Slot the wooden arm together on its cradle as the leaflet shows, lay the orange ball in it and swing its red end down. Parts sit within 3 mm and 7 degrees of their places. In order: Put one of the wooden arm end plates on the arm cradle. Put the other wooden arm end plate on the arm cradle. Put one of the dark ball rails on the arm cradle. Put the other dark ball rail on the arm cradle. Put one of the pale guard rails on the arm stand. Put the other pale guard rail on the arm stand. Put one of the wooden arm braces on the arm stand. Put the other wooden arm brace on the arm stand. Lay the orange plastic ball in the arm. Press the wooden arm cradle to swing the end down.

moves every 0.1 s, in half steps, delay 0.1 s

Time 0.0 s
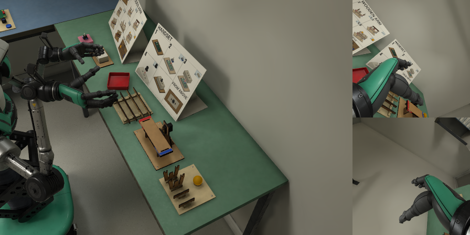C549 R449682441584484552553508416096t515488623i521606624m504606625r487607622l472604602e396763398 L414742546582494443443502418096t515512623i521394624m504394625r487393622l472396602e318819569

hold
R497494499e505502511 L498494501e502500486
R495480498e513500534 L497480499e503494463
R495464498e516492550 L497464499e502480446
R495452498501500497500e511480554 L496452500e499464444
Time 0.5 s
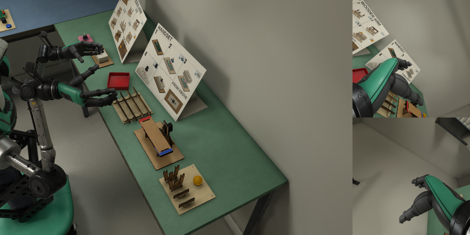C549 R448679441584484552554508416096t515488623i521606624m504606625r487607622l472604602e397763401 L414739546582494443443503418096t515512623i521394624m504394625r487393622l472396602e319819566

R496444500e509470555 L496446500e502456446
R498442501e507462556 L498442501500500500500e507452453
R501450502e502464545 L501450502e503454462
R503458501e498468536 L503458501e495456469
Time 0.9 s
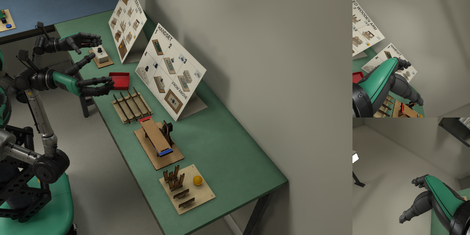C549 R447667441584483552554507416096t515488623i521606624m504606625r487607622l472604602e399757412 L413727546582494443443503418096t515512623i521394624m504394625r487393622l472396602e321810555

R502462499e495470533 L502462499e491458471
R500458500e496466535 L500458500e494456472
R501458502e495464537 L498458501e496454471
R503458501e496466539 L500458500e496454471
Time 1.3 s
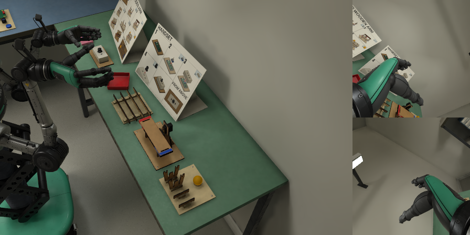C549 R447658441584483552554508416096t515488623i521606624m504606625r487607622l472604602e398750420 L414719546582494443443503418096t515512623i521394624m504394625r487393622l472396602e320800549

R503462503e494466544 L503462501e495456469
R503466503501500502500e493470549 L503466501e493456466
R503476503e490480551 L503476501e486462464
R503490501e492492550 L501490502e490478467
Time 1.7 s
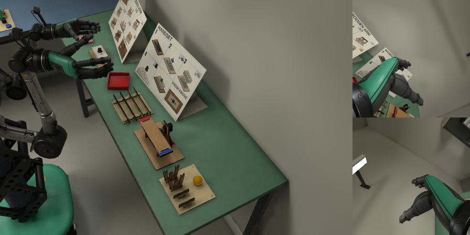C549 R448650441584484552554508416096t515488623i521606624m504606625r487607622l472604602e397743429 L414711546582494443443503418096t515512623i521394624m504394625r487393622l472396602e319791543

R503500501e497502532 L501500502
Re501502513
hold
hold
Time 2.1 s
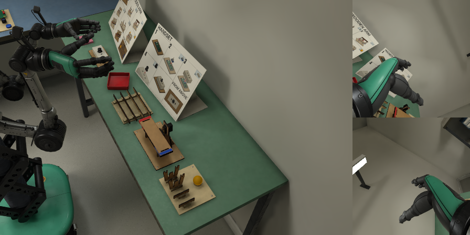C549 R449650441584484552554508416096t515488623i521606624m504606625r487607622l472604602e396742435 L414711546582494443443503418096t515512623i521394624m504394625r487393622l472396602e317788539

hold
B501496501
B502488503
B504478506
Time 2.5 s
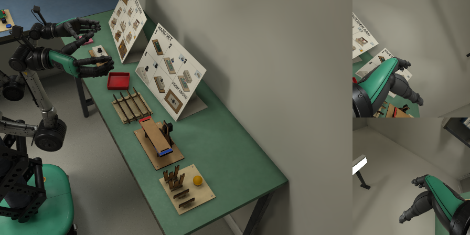C549 R449650442584484552554508416096t515488623i521606624m504606625r487607622l472604602e396742435 L414711546582493443443503418096t515512623i521394624m504394625r487393622l472396602e318788538

B506469508
B508460511
B510452513
R503500497498500501500 B511446514
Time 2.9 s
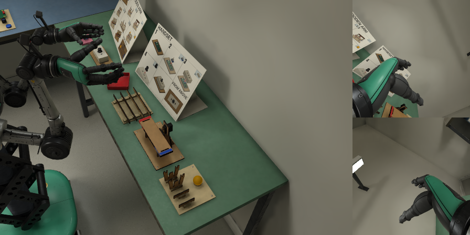C549 R457650433582484554556508418096t515488623i521606624m504606625r487607622l472604602e404742427 L420711536584494445446503416096t515512623i521394624m504394625r487393622l472396602e323788528

B512442515
R501500497500500500500 B513438517
B513435518
B513434518
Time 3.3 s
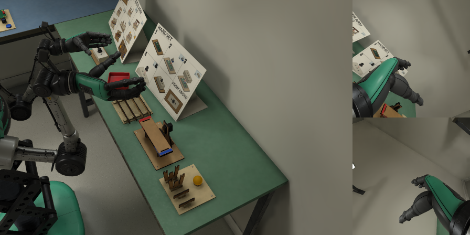C549 R473650419580484558560508420096t515488623i521606624m504606625r487607622l472604602e419742411 L431711521586494449449503414096t515512623i521394624m504394625r487393622l472396602e334788509

B513436517
B513438516
B512442515
R498498505 B511447514
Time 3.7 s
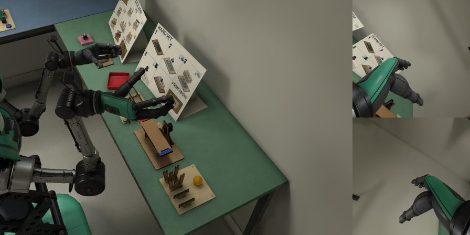C549 R491650404577484562563508423096t515488623i521606624m504606625r487607622l472604602e437742393 L444711503588494454454503411096t515512623i521394624m504394625r487393622l472396602e347788487

B509455513
B507462511
B506471508
B504480505
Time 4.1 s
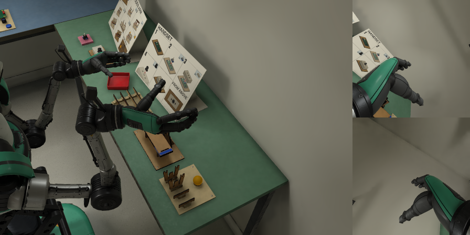C549 R504650394575484565566508425096t515488623i521606624m504606625r487607622l472604602e451742382 L453711492590494457457503410096t515512623i521394624m504394625r487393622l472396602e358788472

B502490502
hold
hold
hold
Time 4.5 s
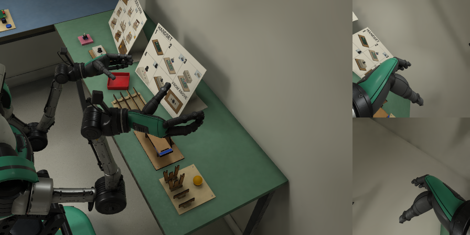C549 R506650393574484565567508426096t515488623i521606624m504606625r487607622l472604602e455742378 L455711490590494457457503410096t515512623i521394624m504394625r487393622l472396602e361788468

hold
hold
hold
Ri499500500m500490500r500497501
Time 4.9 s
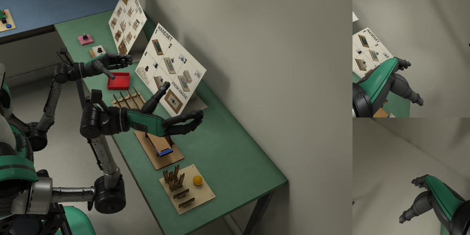C549 R506650393574484565567508426096t515488623i521606624m504606625r487607622l472604602e455742378 L455711491590494457457503410096t515512623i521394624m504394625r487393622l472396602e361788468

Ri497500500m500466493r500476499l501488505
Ri495500500m501445471r501442481l504457504
Ri495500500m502450457r502440455l507437481
Rm502472461r503461449l506449456
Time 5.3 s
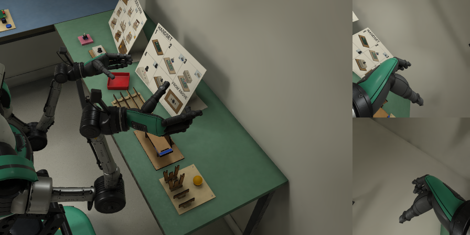C549 R505650393574484565567508426080t515488623i517605624m505560609r487563614l474576609e455742378 L454711491590494457457503410096t515512623i521394624m504394625r487393622l472396602e361788468

Rm501492479r502489464l503477457
Rm501497492l500498474
Rm500500495r500500495l500501494
Rm500500496l501500498
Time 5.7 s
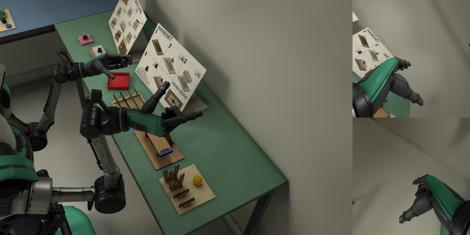C549 R506650393574484565567508426072t515488623i515605624m506543578r490540568l478539562e455742378 L455711491590494457457503410096t515512623i521394624m504394625r487393622l472396602e361788468

Rl501500498 Lr500501500
Rr500500499 Li501500500m501500500r500518501l500505503
Li502500500r501547490l503533506
Lm502500500r502563461l507560489
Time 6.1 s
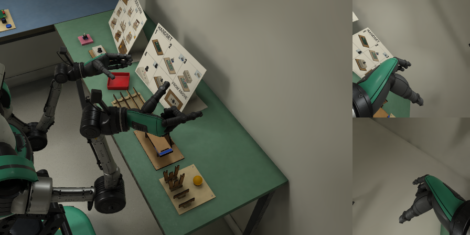C549 R506650393574484565567508426072t515488623i515605624m506544575r490540566l479539560e455742378 L455711491590494457457503410096t515512623i522395624m504394625r487404623l472399604e361788468

Li502500500r502545449l507558460
Lr501519456l502531454
Ll501506469
Lr501501494l500499491
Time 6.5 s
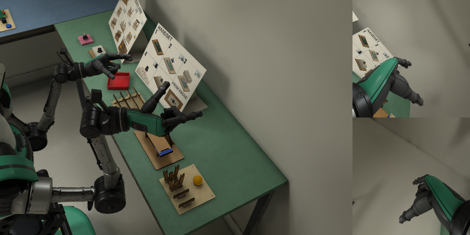C549 R505650393574484565567508426072t515488623i515605624m506544575r490540566l479539560e455742378 L454711491590494457457503410096t515512623i524395624m506394625r489459570l478462566e361788468

Lr501500498l501500498
Ll501500498
Lr500500499
hold
Ll500500499
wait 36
L503502497503502501500
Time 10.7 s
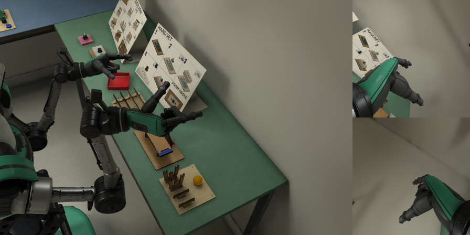C549 R506650393574484565567508426072t515488623i515605624m506544575r490540566l479539560e455742378 L455711491590494457457503410096t515512623i524395624m506394625r490460566l479461560e361788468

L509510490510504507500
L518520481519510513500
L528534474529516522500
L532552475540520530500e493488578
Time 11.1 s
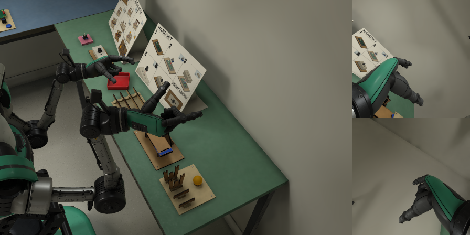C549 R505650393574484565567508426072t515488623i515605624m506544575r490540566l479539560e455742378 L457714488588504453453508412096t515512623i524395624m506394625r490460566l479461560e360788471

L530568480548522538500e488480595
L525584493554524544500e484470606
L516596512559524548500e479460610
L501604537559524553500e475450612
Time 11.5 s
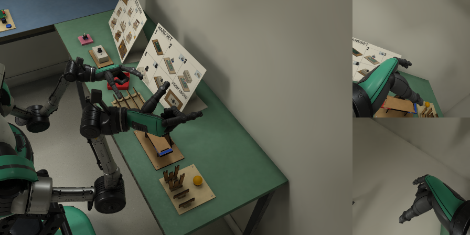C549 R506650393574484565567508426072t515488623i515605624m506544575r490540566l479539560e455742378 L463731485573545449436521426096t515512623i524395624m506394625r490460566l479461560e358784489

L486602561556522556500e469440608
L469592584551518556500e465434599
L456576598545516552500e462432587
L446562601537512549500e461434574
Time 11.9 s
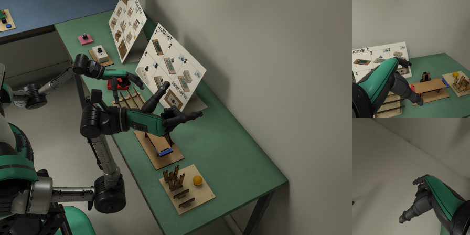C549 R506650393574484565567508426072t515488623i515605624m506544575r490540566l479539560e455742378 L458754499541585466418517445096t515512623i524395624m506394625r490460566l479461560e352773510

L444544595528508544500e465440559
L449528582522506534500e469448544
L458518563516504526500e474462531
L471510539510502517500e484474518
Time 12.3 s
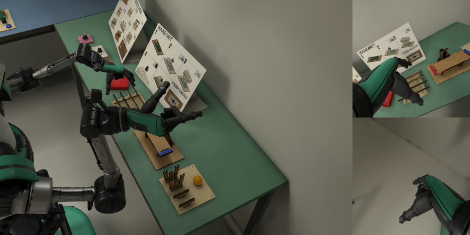C549 R505650393574484565567508426072t515488623i515605624m506544575r490540566l479539560e455742379 L445763519513597482412503452096t515512623i524395624m506394625r490460566l479461560e344760523

L487502519
hold
hold
hold
hold
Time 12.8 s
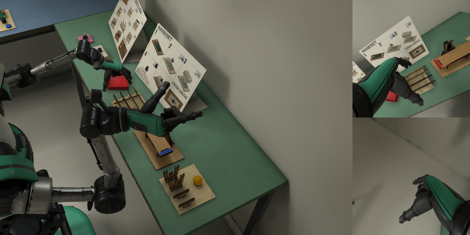C549 R506650393574484565567508426072t515488623i515605624m506544575r490540566l479539560e455742378 L443764523508598485412500452096t515512623i524395624m506394625r490460566l479461560e342757526

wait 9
R498500505497498497500t500501500i500496501 L500502500t500499500i500503501m500501500
R497500512492494492500t500506502i500488502 L500504500t500494501i500510501m500507500
R494500520484488489500t500511501i500483501 L500506500t500489501i500515501m500512500
R493500527478484486500t500515501i500486501 L500506500t500485501i500512500m500512500
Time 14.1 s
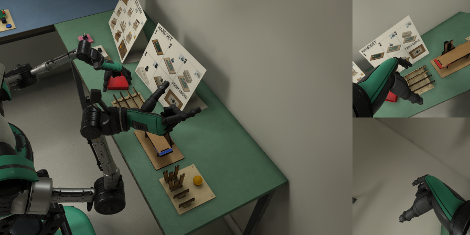C549 R505650395572484568569503427065t515491624i515597625m506544575r490540566l479539560e455743378 L443764523508598485412500452094t515509624i524402626m506398625r490460566l479461560e342757525

R490498533476482480500i500489500 L499508498t500487500i500510500m500512500
R492498536475482478500t500510500i500488500 L501510497t500488500i500511500m500512500
R492498536473480479500t500512500i500489500 L502512499t500487500i500511500m500512500
R490500537473480479500t500512500i500489500 L503514501t500487500i500511500m500512500
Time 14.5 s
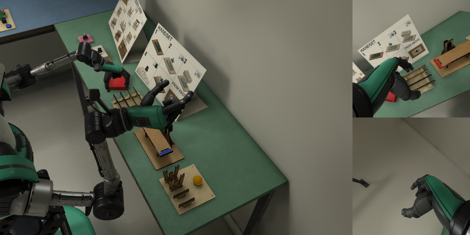C549 R503650403561488578576481438041t515506625i515580626m506544575r490540566l479539560e454747375 L443766523508598485412500452062t515492624i524417626m506414625r490460566l479461560e342758525

R489500535473480479500t500510500i500488500 L500514500t500489500i500512500m500512500
R488502536475480478500t500509500i500487500 L500514500t500490500i500513500m500512500
R485508535475480478500t500509500i500494500 L500514500t500491500i500513500m500512500
R482514532475480478500t500510500i500495500 L502516499t500491500i500506500m500512500
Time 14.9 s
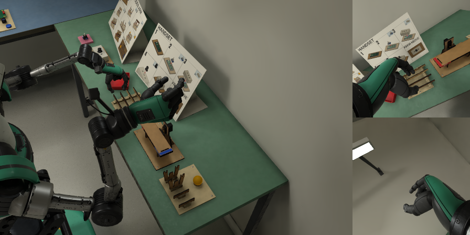C549 R500651411548496588579458455021t515519625i515566626m506544574r490540566l479539560e453749371 L443769523508598485412500452033t515478624i524432626m506429625r490460566l479461560e341759525

R478518529474480476500t500505500e493516466 L502516499t500491500i500505500m500505500
R478520529476480476500t500508498i501488497m500500499r500500499l500501499e493516464 L502514499t500496500m500504500
R478522529477480477500t500502500i500499500m500500499r500501500l500501500 L500514500t500496500
R476522530477480477500t500504499i500497499 L500516500t500497499i499503499m500504499l500500499
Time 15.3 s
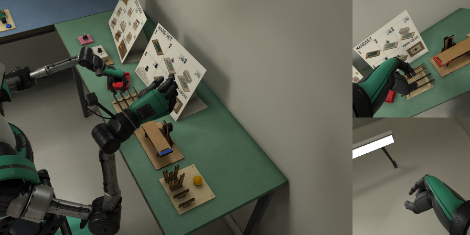C549 R495655417536506593575439475008t515528624i516559624m506544574r490540566l479539559e452752365 L443773523508598485412500452017t515470625i524438626m506437626r490460566l479461560e340760524

R475522528474480476500t501511497i501492497m500500498r500500498l500500498 L501516502t500498500i500500499m500501500
R475524528474480476500t499500500i500502500m500500501r500499500l500499500 L502514499
R476530524476480476500t499499501i499506501m500500501r500500501 L502514499i500499500
R476536520479480477500t499496502l500500501 L502516499l500500501
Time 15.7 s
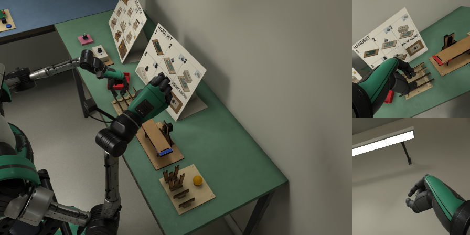C549 R490661424525518595565424497002t515533623i516557624m506544573r490540565l479539559e451753359 L444776523508598485412500452014t515468624i524439625m506439625r490460566l478461559e339761524

R475540518479480477500i499504501 L500516500
R475542518478480475500 L500516500
R474542516476480476500 L501516502
R474542516476480476500 L503514501
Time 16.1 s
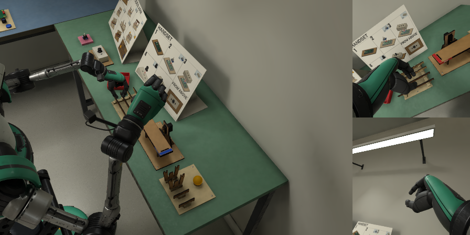C549 R484670427516529594550415518008t515531624i515563625m506544574r490541566l478539559e449756353 L444780523508599485412500452014t515468625i523439625m506439625r490460566l478461560e338762523

R476546515478480475500 L502514499
R479552512478480475500 L499516498
R480556509477482473500 L500516500
R481560506477482473500 L502516499
